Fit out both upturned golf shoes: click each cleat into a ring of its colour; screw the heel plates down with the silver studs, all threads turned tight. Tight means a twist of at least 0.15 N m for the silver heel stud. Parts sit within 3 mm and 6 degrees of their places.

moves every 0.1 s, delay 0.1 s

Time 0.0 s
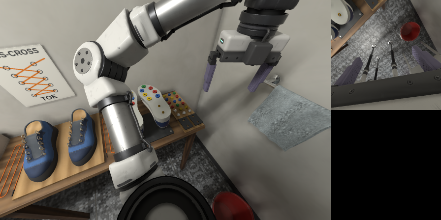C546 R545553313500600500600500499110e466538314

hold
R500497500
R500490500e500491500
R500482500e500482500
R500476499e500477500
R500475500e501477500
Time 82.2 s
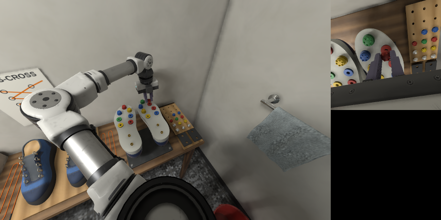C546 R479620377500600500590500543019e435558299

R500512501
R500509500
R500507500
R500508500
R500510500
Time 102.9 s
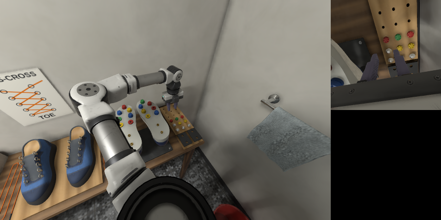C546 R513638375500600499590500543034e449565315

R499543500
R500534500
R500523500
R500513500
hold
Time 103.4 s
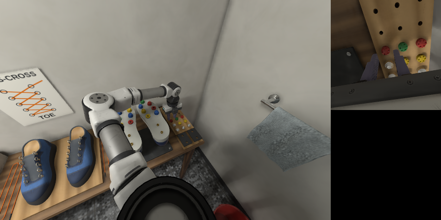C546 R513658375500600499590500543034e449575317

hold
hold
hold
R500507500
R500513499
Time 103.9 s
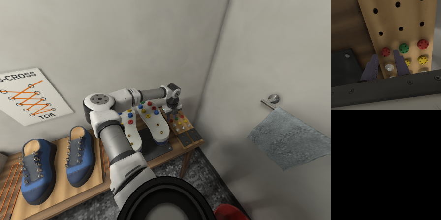C546 R513660375500600499590500543034e449576317

R500513499
R500509500
R500505500
hold
hold
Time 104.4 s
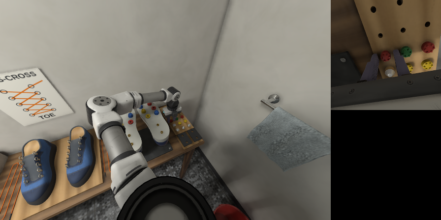C546 R514665375500600499590500543034e450579318

R500500500500500500467
hold
hold
hold
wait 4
R500490500
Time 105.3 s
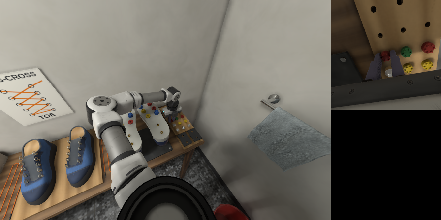C546 R514665375500600499590500543020e450579318

R500478500
R500466500
R500458500
R500451500
R499448499
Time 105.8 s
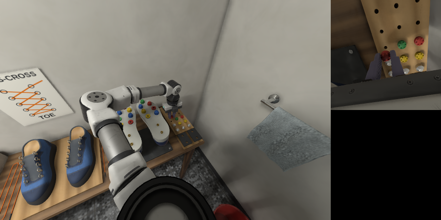C546 R514652375500600500590500543020e449572316

R496447498
R492449495
R484454490
R474460485
R465471480
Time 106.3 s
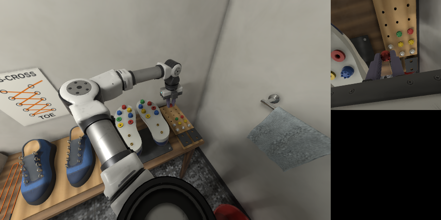C546 R511627373500600500590500543020e446558310

R459482476e473487464
R456491474
R455496473
R454500473
R454501474
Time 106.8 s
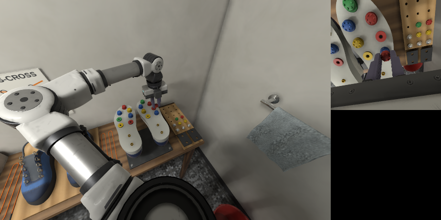C546 R488616360500600500590500543020e431553290

R454502473
R455503473
R460505476
R467507481
R478510488
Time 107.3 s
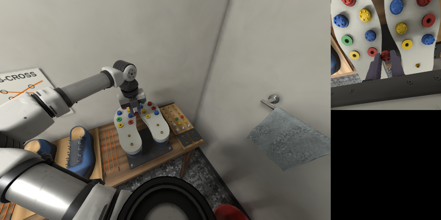C546 R467617347500600500590500543020e421555268

R488510493
R496507497
hold
hold
hold
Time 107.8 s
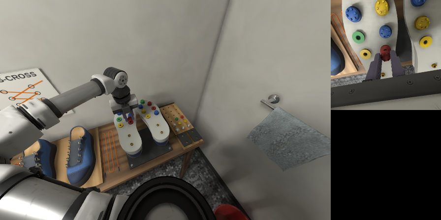C546 R459621342500600499590500543020e419558262

R499505501
R499510501
R500511501
R500508500
R500507500
R500508500
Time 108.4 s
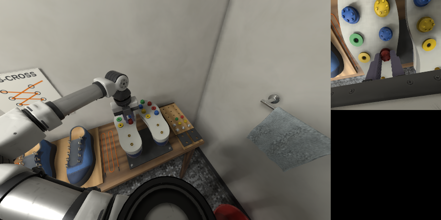C546 R459625343500600499590500543020e418559263

R500510500
R500513500
R500514500
hold
hold
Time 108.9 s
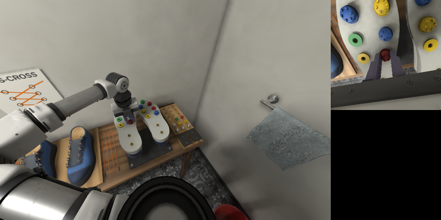C546 R459626343500600500590500543020e418560264

R500506500
R500500500
R500499500
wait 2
R500498501500500500513
hold
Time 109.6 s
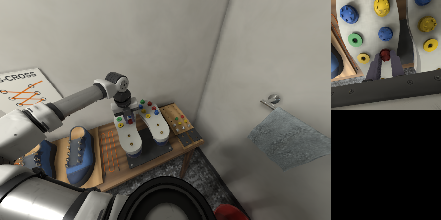C546 R459625343500600500590500543020e418560263

hold
hold
R501495500e502494500
R504487502
R514481508
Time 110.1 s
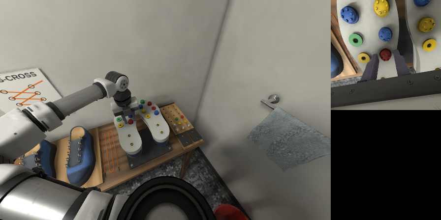C546 R459624343500600500590500543033e418559263

R529481517
R541486523
R547492527
R549496528
R550498528
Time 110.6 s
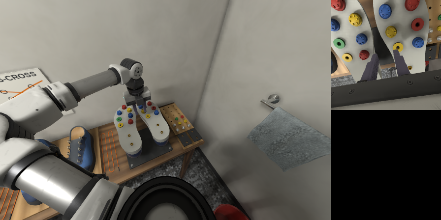C546 R475616352500600499590500543033e424554277

R550500528
R550501528
R549502528
R549504528
R547511527
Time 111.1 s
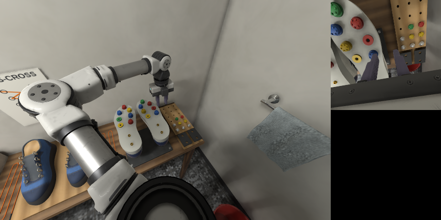C546 R501616367500600499590501543033e440553302

R543522525
R535535521e528516528
R525546515
R514553508
R506556503
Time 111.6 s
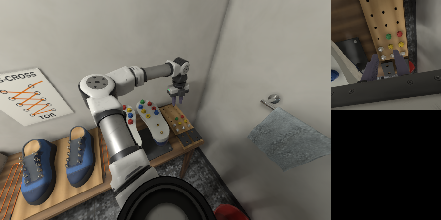C546 R521630379500600499590501543033e456561319

R501553501
R500547500
R500537500
R500526500
R499515500
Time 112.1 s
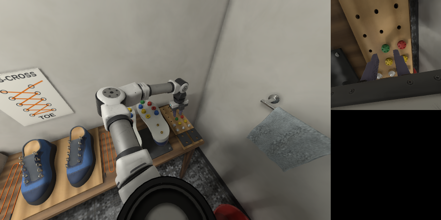C546 R523656380500600499590500543033e458574323

hold
hold
hold
R500500500
R500501500
R500507499
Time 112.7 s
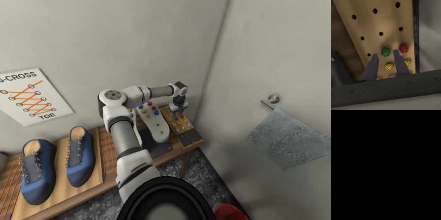C546 R523660380500600499590500543033e458576323

R500513499
R500513499
R500509500
R500504500
hold
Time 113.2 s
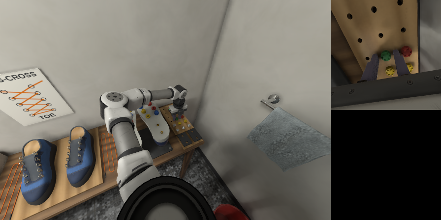C546 R523665379500600499590500543033e458579323

hold
R500500500500500500467
hold
hold
hold
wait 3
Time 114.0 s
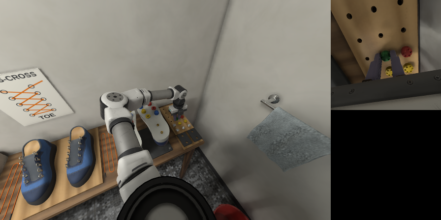C546 R523665379500600499590500543020e458579323

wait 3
R500490500
R500479500
R500466500
R500457500
R500450500
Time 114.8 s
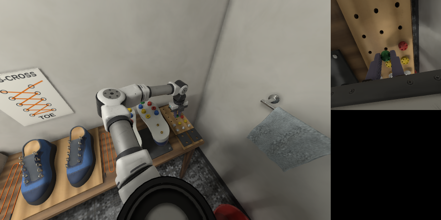C546 R523657379500600500590500543020e457575322

R499448500
R496448498
R491449496
R481454493
R471460489
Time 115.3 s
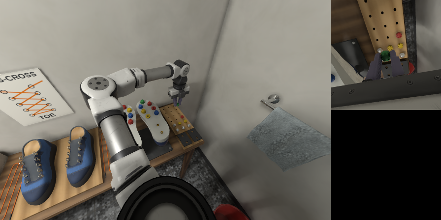C546 R520627378500600500590500543020e455561318

R461471485
R455482482
R452492482
R451497481
R451500480
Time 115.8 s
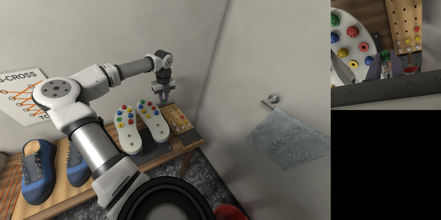C546 R498616370500600500590500543020e441554303

R451500480
R450500481e477499463
R450501481e479499462
R450500480
R451500480
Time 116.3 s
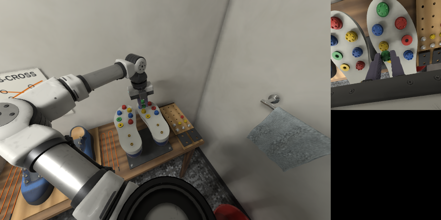C546 R472616359500600500590500543020e427554284

R451501481
R451503481
R456505483
R464508486
R476510491
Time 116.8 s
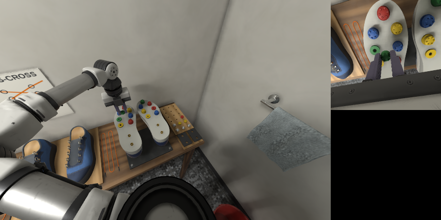C546 R449617350501600500590499543020e419557265

R487510495
R496507498
hold
R500500500
hold
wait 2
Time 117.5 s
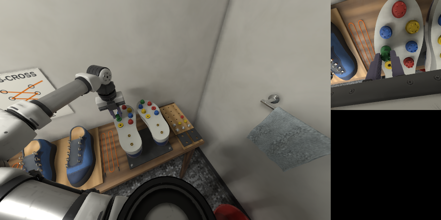C546 R442621347500600500590500543020e418559261

R501505500
R501510500
R501511500
R500509500
R500508500
R500508500
